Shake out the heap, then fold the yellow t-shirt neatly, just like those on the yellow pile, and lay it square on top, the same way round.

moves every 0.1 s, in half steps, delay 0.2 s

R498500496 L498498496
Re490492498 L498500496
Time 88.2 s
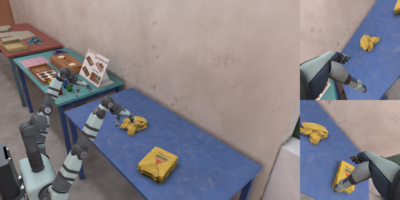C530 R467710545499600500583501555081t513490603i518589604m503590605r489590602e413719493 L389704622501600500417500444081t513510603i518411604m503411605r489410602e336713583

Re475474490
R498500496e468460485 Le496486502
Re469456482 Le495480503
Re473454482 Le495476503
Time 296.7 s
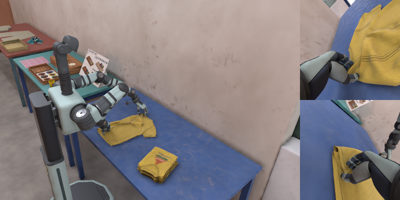C530 R421779610496600504519497598027t513519604i518559605m503559605r490560602e460675582 L488778672502600496407503536028t512481604i518440605m504440605r489439602e406694668

R500498496
hold
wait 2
R498500496t500503500i500497500m500497500r500496500e507508496 L496498500t500497500i500503500m500503500r500503500
R496500493t500505500i500496500m500496500r500495500e513512494 L494498501t500496500i500505500m500505500r500504500
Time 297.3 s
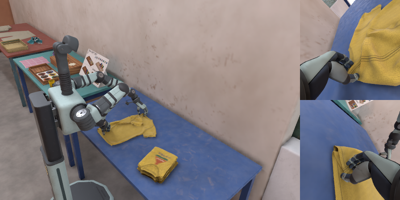C530 R421779610496600504518497598027t513519604i518559605m503559605r490560602e460675582 L488778672502600496407503536028t512481604i518440605m504440605r489439602e406694668

R496498493i500496500m500496500r500495500e517512489 L493498499i500505500r500504500
R498498492t500504500i500496500m500495500r500494500e517514489 L493498499t500497500i500505500m500505500r500504500
R496498493t500503500i500496500m500495500r500495500e513514494 L493498499t500497500i500505500m500505500r500504500
R496498493t500503500i500496500m500495500r500494500 L493498499i500505500m500505500r500504500
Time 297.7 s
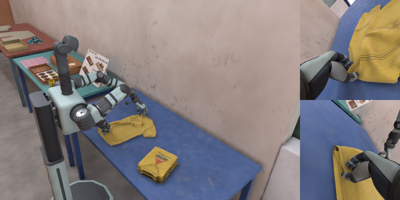C530 R421779609496600504519497598018t513524604i518555605m503555605r490554602e462676581 L487778672502600496407503536020t512477604i518445605m504444605r489443602e406694669

R498498492t500504500i500496500m500495500r500494500 L493498499t500497500i500505500m500505500r500504500
R497498490499500498500t500504500i500496500m500495500r500494500 L494498501t500497500i500505500m500505500r500504500
R496498493t500504500i500495500m500495500r500494500 L494496501t500497500i500506500m500505500r500504500
R496498493t500504500i500495500m500495500r500494500 L493498499t500496500i500506500m500505500r500504500
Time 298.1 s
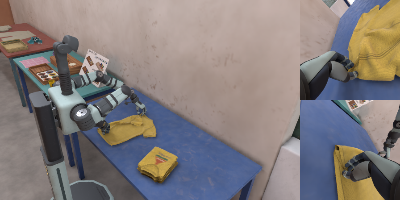C530 R421779608496600504519497598009t513528604i518550605m503548605r490547603e464678580 L486778672502600496407503536011t513474604i518450606m504451605r489448602e405693670

Rt500504500i500495500m500495500r500494500 L495498498i500506499m500505500r500505500
R498500496t500504500i500495500m500495500 Lt500496501i500507499m500505500r500505500
Rt499504500i500495499m500495500 Lt500496500m500505499r501505500
Rt499505500i500494498 Lt500494500i500505499m500505500r501505500
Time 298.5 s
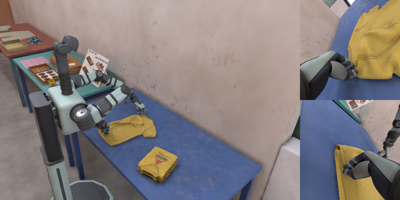C530 R421779607497600503518497598000t513533604i518544606m503542605r489540603e463678581 L485778673502600496407503536002t513471604i518457606m504457606r489454602e404693670

Rt500505500 Lr500505500
Rt500507500 Lt502481493i498510496m500505497r500504500
Rt501508497i499497499m501497498 Lt504466483i497519490m501509494r500503500
Rt502521491i498490496m501493497 Lt507457472i496527484m502513491
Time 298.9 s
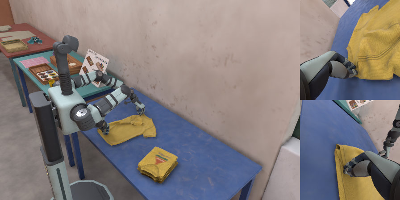C530 R421779607497600503518497598000t512534606i518542605m503539606r489538603e463678581 L485778673502600496407503536000t512470606i518459605m503460607r489460602e404693670

Rt505535481i497480490m502489494
Rt507541473i497474485m502487492 Li496526484
hold
Rm502488492
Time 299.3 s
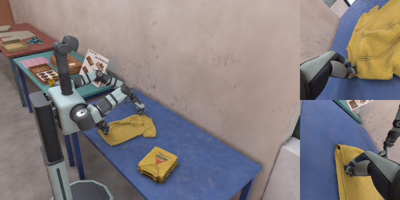C530 R421779607497600503518497598000t511541603i518542605m503537605r489538603e463678581 L485778673502600496407503536000t512467605i518460605m503460605r490462602e404693670

Rt507533476
Rt507533476
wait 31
Lt507460473
hold
hold
hold
hold
hold
hold
hold
hold
hold
hold
hold
hold
hold
hold
hold
hold
R497492499
R497486499
R497484499
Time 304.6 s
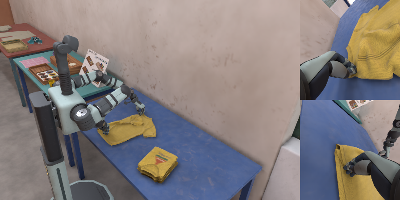C530 R421779607497600503519497598000t512546602i518541605m503537605r489538603e463678581 L485778673502600496407503536000t512466604i518459605m503460605r490462602e404693670

R497486499
hold
R499496498
Rt501491502i499501500m500504500r500504500
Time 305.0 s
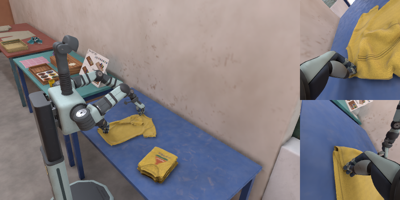C530 R421776607497600504518497598000t512546602i518541605m503537605r489538603e462675581 L485778673502600496407503536000t512466604i518459605m503460605r490462602e404693670

Rt500491502i500501500
Ri501500500
Rt499496500i501497499m500502500
R497498499t499493500i501500500m499505501r500503500
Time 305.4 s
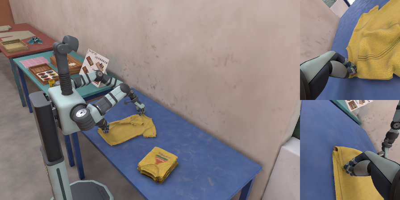C530 R421776607497600503518497598000t512544602i519544606m503539605r489542603e462675581 L485778673502600496407503536000t512466604i518459605m503460605r490462602e404693670

R497498499501500502500t498485501i501507502m499513502r500510500
R498498501t498478502i500512502m499516502r500514500
R499498503i499512501m500511501r500510500
R498498505501500502500i499508500m501507500r500507500
R496498506i499507499
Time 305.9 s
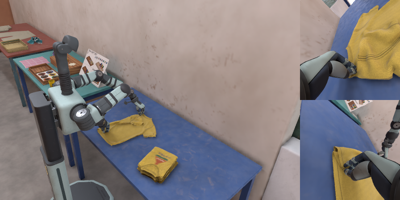C530 R421776608496600504519497598007t511531603i521550608m502550606r489551603e463675580 L485778673502600496407503536000t512466604i518459605m503460605r490462602e404693670

R497498504501500502500t501499501
R497496504501500502500i499503498
R499498503i499501499
R499498503501500502500i499500499m500500499
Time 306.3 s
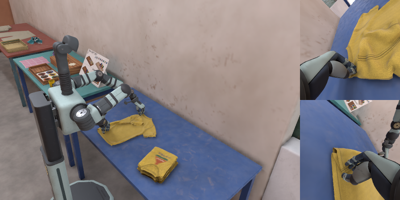C530 R421776609495600504518497598023t511521603i519557607m503557606r489558603e464675579 L485778673502600496407503536000t512466604i518459605m503460605r490462602e404693670

Rt501501500i499499499
hold
hold
R499504498
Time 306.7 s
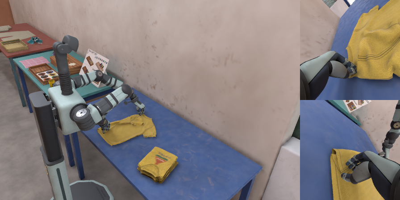C530 R421776610494600504519497598023t512521604i518557606m503557605r489558603e465675578 L485778673502600496407503536000t512466604i518459605m503460605r490462602e404693670

R499508498502500499500
R497512499
R496514500504500500500
R498512501
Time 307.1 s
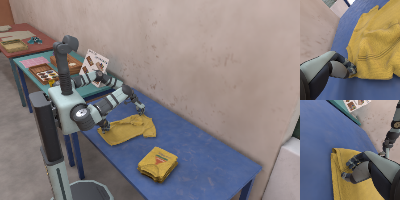C530 R421777610494600505519496598023t512522604i517557605m503557605r489558603e465676578 L485778673502600496407503536000t512466604i518459605m503460605r490462602e404693670

R500508500
R497504499502500499500
hold
hold
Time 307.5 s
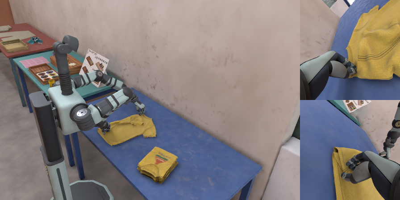C530 R421780611494600507519494598022t512522604i517557605m503557605r489558603e466680578 L485778673502600496407503536000t512466604i518459605m503460605r490462602e404693670

R498500496i500498500m500499501r500497500
R497500495t501504501i500495500m500496501r500494500
R496498493i500495500m500495500
R496498493t500504501i500494500m500494500r500494500
R496500493t500506500i500494500m500494500r500494500
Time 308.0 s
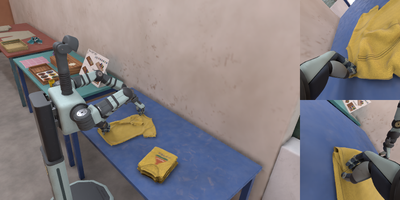C530 R421780610494600507519494598020t512523604i517555606m503555606r489555603e466680578 L485778673502600496407503536000t512466604i518459605m503460605r490462602e404693670

R496500493t500506500i500494500m500494500r500494499
R496500493t500507499i500493499m500494499r500494499
R497500495t500507499i500493499m500494499r500494500
R497500495t500506499i500494499m500494499r500495500
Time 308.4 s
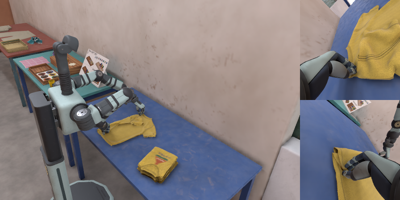C530 R421780609494600507519494598007t512528605i517548606m503549606r489548602e466680578 L485778673502600496407503536000t512466604i518459605m503460605r490462602e404693670

Rt500506500i500494499m500494500r500495500
Rt500502499i500494498m500494499r500496500
Rt501512496i499493498m500496498
Rt503529487i498484493m501491495
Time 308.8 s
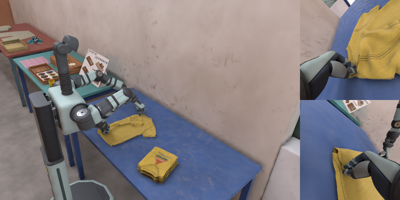C530 R420780609494600507518494598001t512531606i518544606m503544606r489541602e466680578 L485778673502600496407503536000t512466604i518459605m503460605r490462602e404693670

Rt506542475i497477487m502487492
Rt507544471i497474485m502486492
hold
Rt507540473
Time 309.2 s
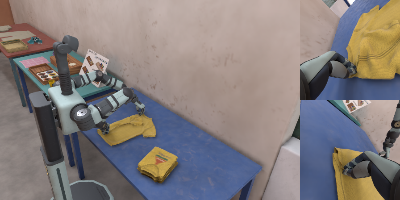C530 R420780609494600507518494598000t512532605i518542605m503543606r489538602e466680578 L485778673502600496407503536000t512466604i518459605m503460605r490462602e404693670

hold
hold
hold
hold
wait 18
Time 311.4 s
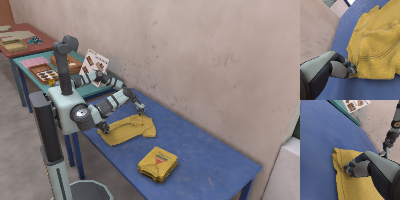C530 R420779609494600507518494598000t510538603i518540605m502544607r489538602e466680578 L485778673502600496407503536000t512466604i518459605m503460605r490462602e404693670

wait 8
Rm503484491
hold
hold
hold
Rm503484491
hold
L497498499
L498496501500498500500
R499500498 L497494504
R497498499 L496492504500498500500
R497496499 L494490505500496500500
R497496499 L495490507500494500500
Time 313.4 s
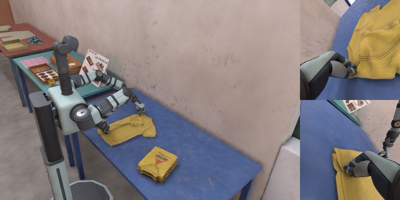C530 R420779608494600507519494598000t510538603i518540605m502544607r489538602e466680578 L485778674502600496406503535000t512466604i518459605m503460605r490462602e404692670

R496494500 L493490508500494500500
R496492500 L495492507500494500500
R499494498t509537474 L495496507500494500500
R496494497 L496498506500494500500
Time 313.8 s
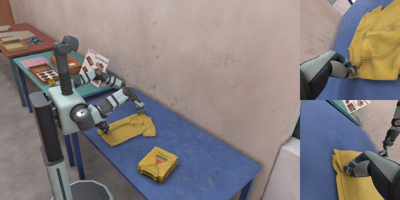C530 R420778609494600507518494598000t509539603i518538604m502545607r489538602e466679579 L484776675502600496405503532000t512466604i518459605m503460605r490462602e402691672

R495494498 L496498506502492499500
Rm503483490 L496498504502492499500
R495498498 L496498504500494500500
R494498496 L498496505500494500500e496510504
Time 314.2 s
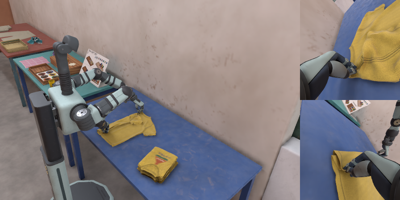C530 R420777609494600507518494598000t508540603i518537604m502545607r489538602e465678579 L483776677502600497404503526000t512466604i518459605m503460605r490462602e401690673

R494498496 L498498505500492500500e496508504
R494498496 L497500504500492500500
R494500496 L497498504500494500500
R493500495 L497498504500494500500
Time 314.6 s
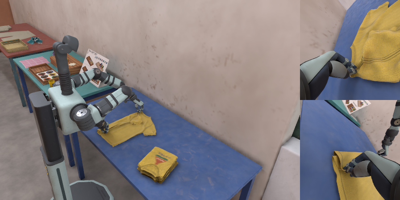C530 R419777609494600507518494598000t508540603i518537604m502544607r489538602e464678580 L483776679502600496402503521000t512466604i518459605m503460605r490462602e400690674

R493498495 L499498503500494500500
R491498496 L501498502500494500500
R491498496 L501498502500494500500
R493500495 L500498500502494499500
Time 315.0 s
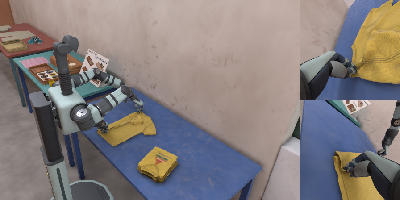C530 R418777608494600507518494598000t508540603i518537604m502544607r489538602e463679581 L483776680502600496401503517000t512466604i518459605m503460605r490462602e399690674

R493500495 L499498498502494499500
L499496498500496500500i495526484
hold
R496498497 L500498500
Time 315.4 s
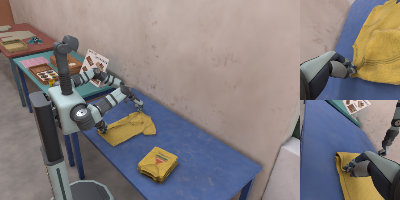C530 R417777608494600507518494598000t508540603i518537604m502544607r489538602e461679582 L483776681503600497401503513000t512466604i518459605m503460605r490462602e399690674

hold
hold
R498498496
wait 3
L500498496
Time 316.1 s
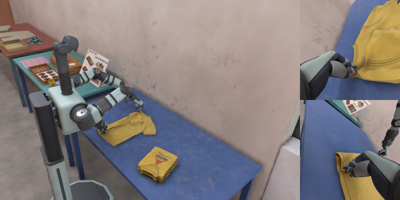C530 R417777608494600507518494598000t508540603i518537604m502544607r489538602e461679583 L483776681503600496401503512000t512466604i518459605m503460605r490462602e399690674

hold
L501498497
hold
hold
hold
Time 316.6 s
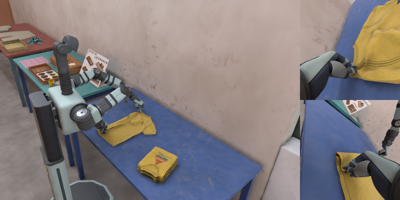C530 R417777608494600507518494598000t508540603i518537604m502544607r489538602e461679583 L484776681503600496401503512000t512466604i518459605m503460605r490462602e400690674

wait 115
Li496521488r500496500
Li496519489r501492500
Lr501492500
Li496520489r501491500
Lr500489501
Lr500488501
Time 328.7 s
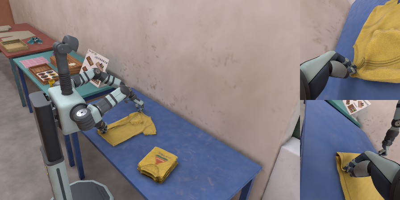C530 R417777608494600507518494598000t508540603i518537604m502544607r489538602e461679583 L484776681503600496401503512000t512465604i519458605m503460605r490455602e400690674

Lr500487501
Lr500487500
Lr499487500
Lr499487499
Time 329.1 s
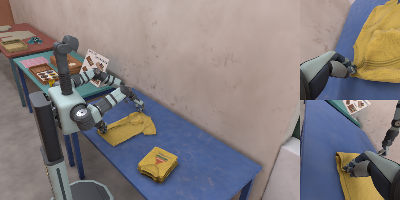C530 R417777608494600507518494598000t508540603i518537604m502544607r489538602e461679583 L484776681503600496401503512000t512465604i519458606m503460605r490441603e400690674

Lr499490499
hold
hold
hold
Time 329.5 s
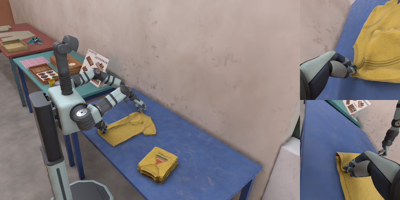C530 R417777608494600507518494598000t508540603i518537604m502544607r489538602e461679583 L484776681503600496401503512000t512465604i519458606m503460605r489425603e400690674

hold
L498496496502500499500
R496498497 L498494496
L497494499504502500500
R497498499 L497494499504504500500
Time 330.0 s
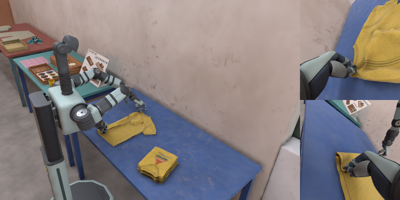C530 R417777608494600507518494598000t508540603i518537604m502544607r489538602e461679583 L483775681503600497401503512000t512465604i519458606m503460605r489423602e400690674

R496498500500498500500 L498494496504504500500
L498494496504504498500
L497494499505504497500
R497498499 L496494500506504499500
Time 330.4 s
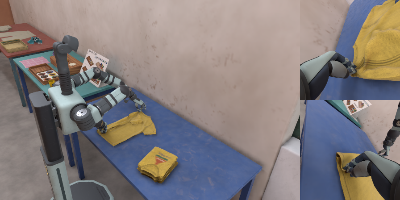C530 R416777608494600507517494598000t508540603i518537604m502544607r489538602e461679583 L483775681503600500401503515000t512465604i519458606m503460605r489423602e400689674

R496498500500498500500 L496494500504506500500
L496496500504506500500
R497498499 L496496500506504499500
L496496500505504497500
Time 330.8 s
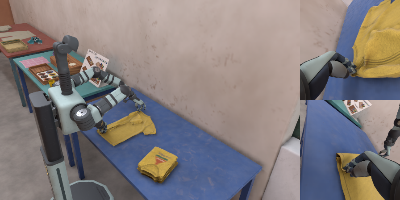C530 R416777608494600507517494598000t508540603i518537604m502544607r489538602e461679582 L483774681504600503402503519000t512465604i519458606m503460605r489423602e399687674

R496498500500498500500 L496496500504506498500
L494496501504506500500
L496498500506504499500
L496498500506504499500
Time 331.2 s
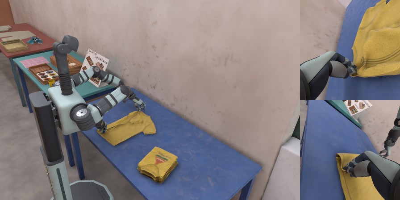C530 R416777609494600507516494599000t508540603i518537604m502544607r489538602e461679582 L482773682505600506403503522000t512465604i519458606m503460605r489423602e398686675

R497498499500498500500 L494498501504504500500
R496498500 L495498503504504498500
L495498503504506498500
L493498504504506498500
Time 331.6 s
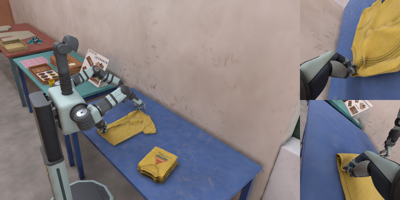C530 R416777609494600507515494599000t508540603i518537604m502544607r489538602e462679582 L481773683506599510403503525000t512465604i519458606m503460605r489423602e398685675

R496498500 L493498504504504498500
R496498500502498499500 L493500504504504500500
L495500503503504501500
hold
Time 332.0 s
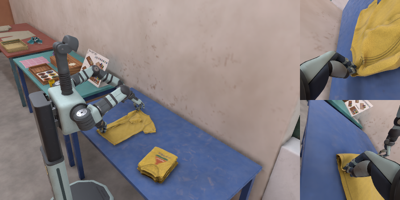C530 R415777609494600507515494599000t508540603i518537604m502544607r489538602e462678582 L480774684507599512404503529000t512465604i519458606m503460605r489423602e397685675

L497498499502502499500
L497498499
L497498499
hold
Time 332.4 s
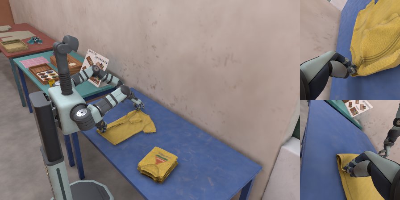C530 R415777609494600507514494599000t508540603i518537604m502544607r489538602e462679582 L479774685507599513405503531000t512465604i519458606m503460605r489423602e397685675

hold
R496500497
R496502497
R496506497
R498506496
R497504495
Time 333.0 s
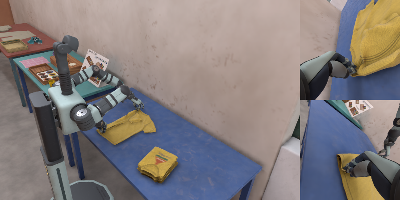C530 R415777609494600507514494599000t508540603i518537604m502544607r489538602e462679582 L479774685507599513405503531000t512465604i519458606m503460605r489423602e397685676

R496504496
hold
hold
hold
